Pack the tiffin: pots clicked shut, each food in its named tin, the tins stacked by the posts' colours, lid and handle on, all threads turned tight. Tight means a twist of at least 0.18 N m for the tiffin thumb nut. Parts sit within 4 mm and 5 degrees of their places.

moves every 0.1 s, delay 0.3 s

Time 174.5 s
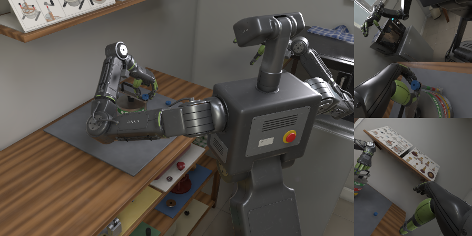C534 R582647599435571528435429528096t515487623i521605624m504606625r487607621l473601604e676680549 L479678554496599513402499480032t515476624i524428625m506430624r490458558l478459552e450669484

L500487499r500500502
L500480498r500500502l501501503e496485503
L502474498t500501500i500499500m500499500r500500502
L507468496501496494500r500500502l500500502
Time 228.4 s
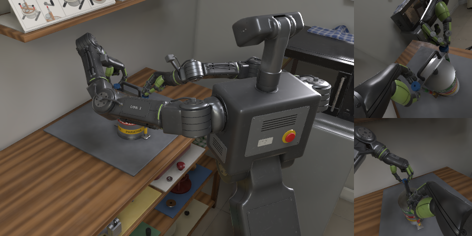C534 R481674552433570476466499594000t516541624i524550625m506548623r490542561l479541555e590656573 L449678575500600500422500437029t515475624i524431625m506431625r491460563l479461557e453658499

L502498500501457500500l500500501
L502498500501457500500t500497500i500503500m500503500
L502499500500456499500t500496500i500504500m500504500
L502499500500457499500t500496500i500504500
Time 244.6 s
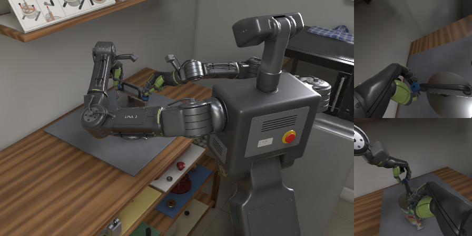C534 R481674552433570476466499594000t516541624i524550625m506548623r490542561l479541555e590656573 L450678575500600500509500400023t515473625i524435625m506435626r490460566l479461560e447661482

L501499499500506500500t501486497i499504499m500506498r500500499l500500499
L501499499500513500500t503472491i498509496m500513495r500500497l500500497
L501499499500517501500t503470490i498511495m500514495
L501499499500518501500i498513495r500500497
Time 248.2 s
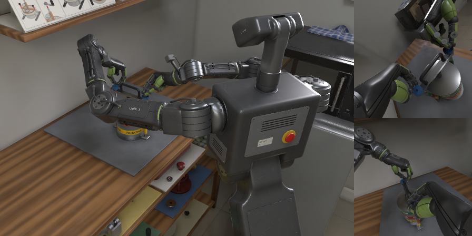C534 R481674552433570476465500594000t516541624i524550625m506547623r490542561l479541555e590656573 L450678575501600501422501438004t505461621i524441625m506442624r490457556l478459551e453657498

Lt513514502i499497500r500502507
Lt513511502r500501504
Lt512508501i499500500r500500504l500500502
Lt510505501r500500503l500500502
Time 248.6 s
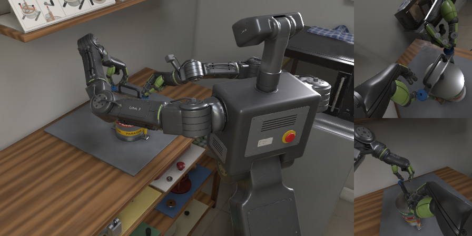C534 R481674552433570476466500594000t516541624i524550625m506547623r490542561l479541555e590656573 L450678576501600501421501438029t510475623i525430625m506431626r490458559l478460554e453657498

Lt509502501
Lt507499500r500500502l500500502
Lt506497500r500500502
Rt501503499 Lt505495500r500501501
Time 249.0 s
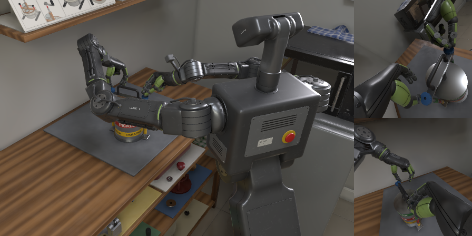C534 R481674552433570476465500594000t516541624i524550625m506547623r490542561l479541555e590656573 L450678575500600501421501438039t517484625i524430625m506431626r490459564l478461557e453657498

Lt504495500r500501501l501500501
Lt503494500
L501500498
L501500497500493501500t501497500
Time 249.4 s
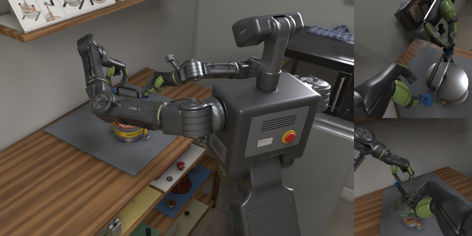C534 R481674552433570476465500594000t516541624i524550625m506547623r490542561l479541555e590656573 L450678575501600500421501438036t518481625i524430625m506431626r490460566l478461559e453657498

L501499498500476501500t499499499
L501499499500461500500t498500499
L501499499500454500500t498501500e489505466
L501499499501453500500t497497500i500505500m500506500
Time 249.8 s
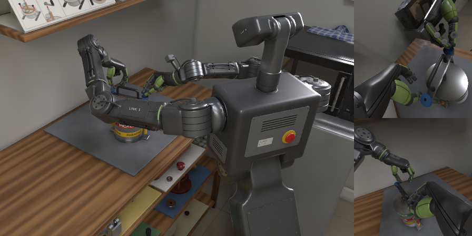C534 R481674552433570476465500594000t516541624i524550625m506547623r490542561l479541555e590656573 L450679575500600500427500432030t520475625i524430625m506431626r490460566l479461560e451659494

L501499499501453500500t497498501
L502499500501459499500t498496500i500505500m500506500
L502498501501477499500t499496500i500505500m500506500
L501499500500493500500t500495500i500505500m500506500
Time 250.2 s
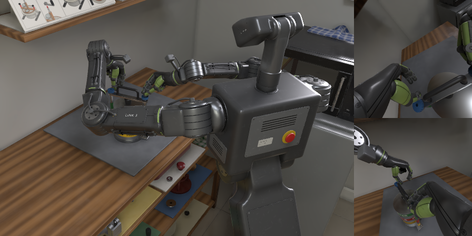C534 R481674552433570476466500594000t516541624i524550625m506547623r490542561l479541555e590656573 L450679574500600500485500401025t516473624i524432625m506433626r490460566l479461560e447660482

Li500505500m500506500
L501499500500502500500t500496500i500505500
L501499500500508500500t500495500i500505500
L501499500500514500500t500497500i500502500
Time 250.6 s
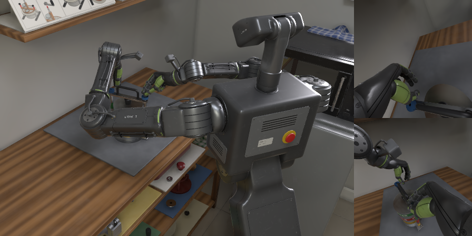C534 R481674552433570476465500594000t516541624i524550625m506547623r490542561l479541555e590656573 L450679575500600500515500401014t515468624i524439625m506441626r490460566l479461560e447661481

L502499500500518500500t501490497i499505498m500505497r500500499l500500499
L502498500500518500500t500497499i500502499m500502499r499500500l500501500
L501498499500517500500t499500500i501500500m500499500l500500501
L501499499500517500500i501498501l500500501
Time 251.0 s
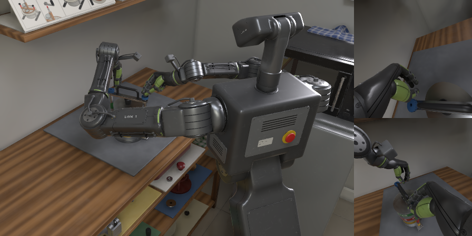C534 R481674552433570476466500594000t516541624i524550625m506547623r490542561l479541555e590656573 L450679575500600500500500400005t515464624i524443625m506444626r490460566l479461560e447661482

L501499500500517500500i500499501
L501499500500517500500
L501499500500517500500
L502499499500517500500
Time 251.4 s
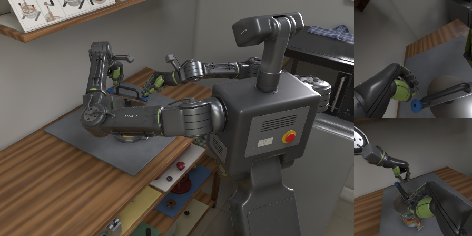C534 R481674552433570476466500594000t516541624i524550625m506547623r490542561l479541555e590656573 L450679575500600500474500404003t515462624i524444625m506444625r490460566l479461560e448660484

L502499499500517500500
L501498500500515501500
L501499500500509501500
hold
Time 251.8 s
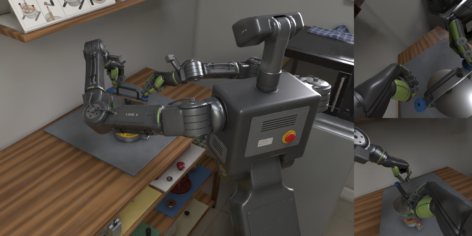C534 R481674552433570476466500594000t516541624i524550625m506547623r490542561l479541555e590656573 L450679575501600500450500413003t515462624i524444626m506444625r490460566l479461560e449660489

hold
Lt500503500i500497500m500497500
Lt500514500i500486500m500486500
hold
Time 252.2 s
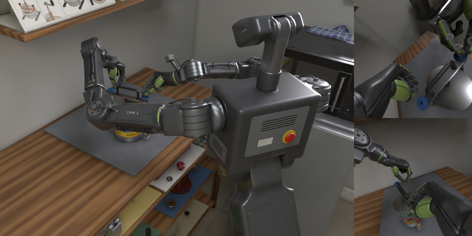C534 R481674552433570476466500594000t516541624i524550625m506547623r490542561l479541555e590656573 L450679575500600500440500420003t515462624i524444626m506444625r490460566l479461560e450659490

hold
hold
hold
hold
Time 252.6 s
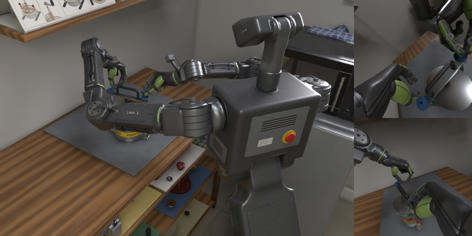C534 R481674552433570476466500594000t516541624i524550625m506547623r490542561l479541555e590656573 L450679575500600500440500420029t515475624i524431626m506431625r490460566l479461560e450659490

Lt500502501
Lt500503501
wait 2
Lt501508500i500495500m500496500
Lt501509500
Lt501510500
Lt500510501i500499500
L500497498t500510501
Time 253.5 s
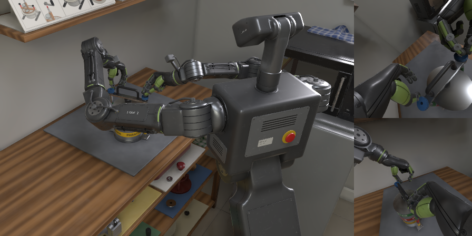C534 R481674552433570476466500594000t516541624i524550625m506547623r490542561l479541555e590656573 L450679575500600500440500420033t515476624i524428626m506428625r490460566l479461560e450659491

L500493498t500510501
L500488498
L500484498t501508500
L501484499t501507500
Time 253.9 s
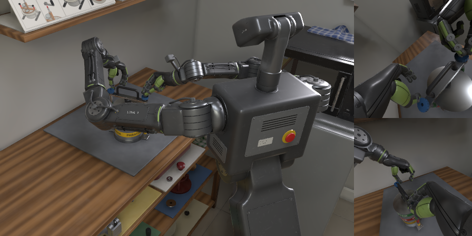C534 R481674552433570476465500594000t516541624i524550625m506547623r490542561l479541555e590656573 L450678575500600500440500420039t515480624i524426626m506426625r490460566l479461560e450659491

L502490500t501502500
Lt500495500
L501499500t500493500
hold
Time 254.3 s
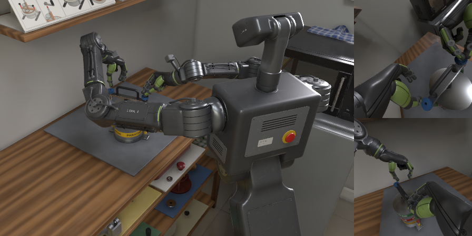C534 R481674552433570476466500594000t516541624i524550625m506547623r490542561l479541555e590656573 L450673575500600500440500420047t515488625i524426626m506426625r490460566l479461560e450656492

L500499498500498500500t499498500i500501500
L498499493500492500500t500490498i500506499m500505499r501500499l500500499
L495499488500487500500t500498500i500502500m500501500r501500500
L494499487500485500500t501488498i499506499m500505499r500499498l500500498
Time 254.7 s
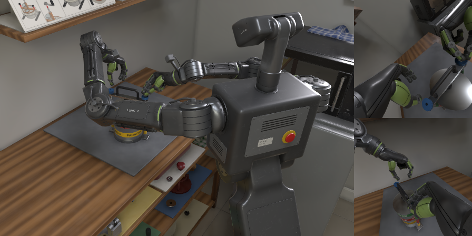C534 R481674552433570476465500594000t516541624i524550625m506547623r490542561l479541555e590656573 L450673574500600500441500419041t515481625i524426626m506426625r490460566l479461560e450656492

L494498487500484500500t500502501i500498501m500499501r500499500l501500500
L494499488500484500500i500498500r500500501
L494499488500485500500l500500501
L494499487500485500500
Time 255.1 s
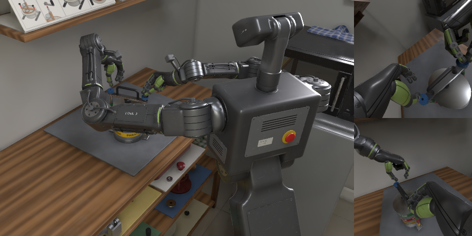C534 R481674552433570476466500594000t516541624i524550625m506547623r490542561l479541555e590656573 L447673569500600500460500408028t516473623i523431625m506430625r490459565l479461558e447658483

L495501489500487500500
L498507494500492500500
L500512498
L501511499e499500494
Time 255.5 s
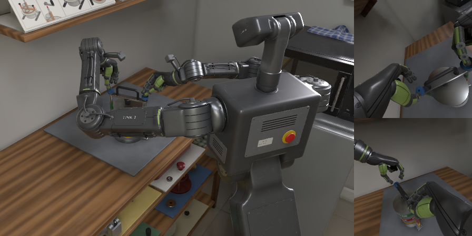C534 R481674552433570476466500594000t516541624i524550625m506547623r490542561l479541555e590656573 L444673564500600500481500402035t515478625i524428625m506428626r490460566l478461559e445658475

L502508500
hold
hold
hold
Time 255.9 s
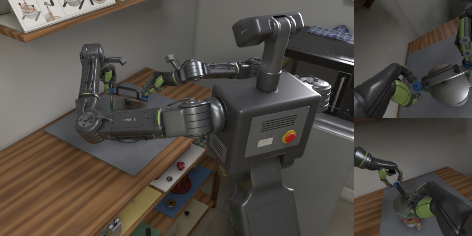C534 R481674552433570476466500594000t516541624i524550625m506547623r490542561l479541555e590656573 L443678564500600500484500401035t515478625i524428625m506428626r490460566l478461560e445658472

L502500500t500497500m500501500
L502500500500498500500t500492499i500502500m500503499r500500499l501500499
L502500500500484500500t500499500i500503500m500502500l501500500
L502499499500468500500t500494499m500503499
L502499499500461500500t500497500i500504500m500504500
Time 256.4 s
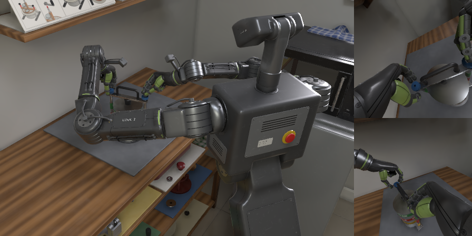C534 R481674552433570476466500594000t516541624i524550625m506547623r490542561l479541555e590656573 L444678564500600500485500401032t515475625i524428625m506429625r490460566l479461559e445659472

L501498500501463500500i500505500m500505500
L501498501501477500500t500497500
L502499501500491500500t500502500i500505500m500504500
Li500505500m500505500
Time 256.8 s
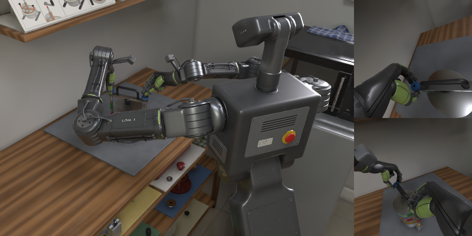C534 R481674552433570476466500594000t516541624i524550625m506547623r490542561l479541555e590656573 L444679564500600500529500404024t515471624i524432625m506433625r490460566l479461559e445658470

L501499500500502500500i500499500
L501499499500508500500i500499500m500502500
L502499499500514500500t502485497i499508498m500505498r500500499l500500499
L502499499500517500500t503474492i498514496m500510495r500500497l500500497
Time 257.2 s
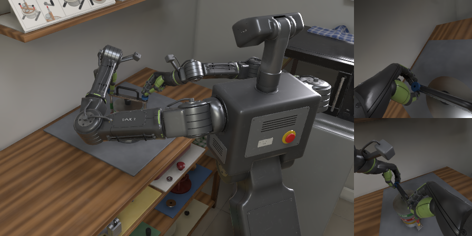C534 R481674552433570476466500594000t516541624i524550625m506547623r490542561l479541555e590656573 L444679564500600500542500409022t514474624i524436626m506438625r490460566l479461559e445659471

L502499499500517500500t502478493i498513496
L502499500500517500500t501476491i498514495m500511494r500500497l501500497
L502499500500518500500t500475491i498515495m499511495r500500497l501499498
L502499500500518500500t499472488i498517494m499512494l501499498
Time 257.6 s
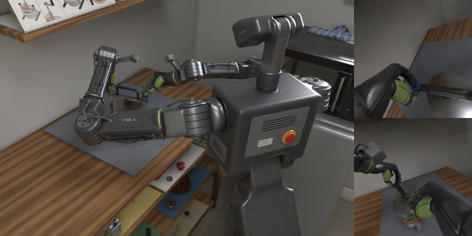C534 R481674552433570476466500594000t516541624i524550625m506547623r490542561l479541555e590656573 L444679564500600500523500403018t516470624i524436626m506439625r490460564l479461557e445658470

L503499499500518500500t499469487i497519493m499513494r500500497l500500498
L503498499500518500500t498468485i497520492m500513493l500500498
L502499500500518500500t496469486i497521492r500500497l500500498
L502499499500518500500t494469486m501512494l500499498
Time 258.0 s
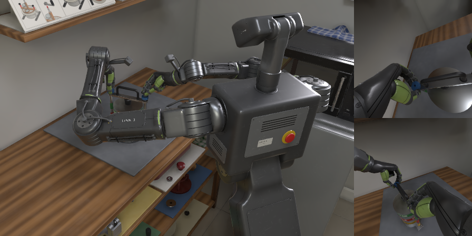C534 R481674552433570476466500594000t516541624i524550625m506547622r490542561l479541555e590656573 L444679564500600500497500400016t520469624i524436626m505441624r491460561l479460555e445659470

L503498498500517500500
L503498499500511500500t491470486r499499499
L504499499
Li496524491m500509495r499499499l500499499
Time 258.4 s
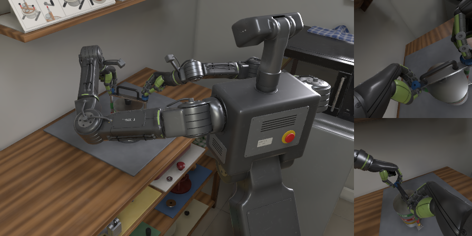C534 R481675552433570476466500594000t517540624i524550625m506546622r490542561l479541555e590656573 L443679564500600501472501404015t521468623i524434626m505442623r491460558l479460552e445659473

hold
Lt498477491i497518494m500507497r500499499
Rt500504499 Lt499492498i499506499m501502499r500500501
Lt500501500i500499500m500499500r500500501l500501501
Lt500503500i501497500m500497500
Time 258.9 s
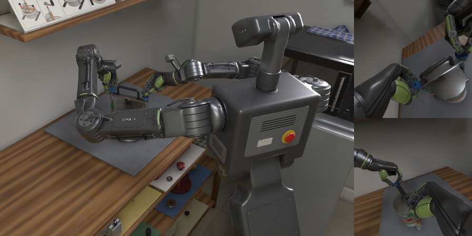C534 R481675552433570476466500594000t517540624i524550625m506546622r490542561l479541555e590656573 L444678564501600501467501406015t516468623i524433626m505443624r490459556l478458551e445659474

Lt500505500i501495500m500495500
Lt499507500i500495499m501489501r500501504l501502502
Li499497499m501488501l501501505
Lt499503501m502488502
Li499503500m502493501r500500502l500500503
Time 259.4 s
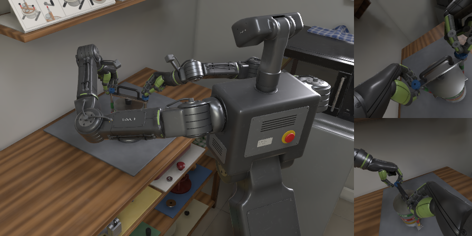C534 R481675552433570476466500594000t516541624i524550625m506546622r490542561l479541555e590656573 L444679564500600501466501406028t516474624i525427626m505435624r490460559l478461553e445659474

Lm501500500r500500502l500500502
Li500503500m500503500r500500502l500500502
Lm500504500r500500502
Lr500500502l500500502
